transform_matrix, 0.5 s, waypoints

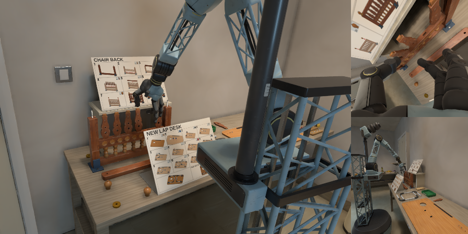R 611 319 1072, 49 18 -86, -53 -72 -45, 42, tips 0 -35 176, 30 91 178, 0 31 178, -30 91 178. Base. Camera -519 640 1469, 85 -38 -35, -39 -92 6
matrix: 0.692 -0.534 0.485 0.611 -0.676 -0.716 0.177 0.319 0.253 -0.450 -0.856 1.072; gripper: 0.042; thumb: 0.000 -0.035 0.176; index: 0.030 0.091 0.178; middle: 0.000 0.031 0.178; ring: -0.030 0.091 0.178
base: 0.000 0.000 0.000

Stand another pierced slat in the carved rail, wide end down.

matrix: 0.347 -0.904 0.251 0.663 -0.938 -0.338 0.077 0.321 0.015 -0.262 -0.965 1.058; thumb: 0.000 -0.034 0.176; middle: 0.000 0.030 0.178
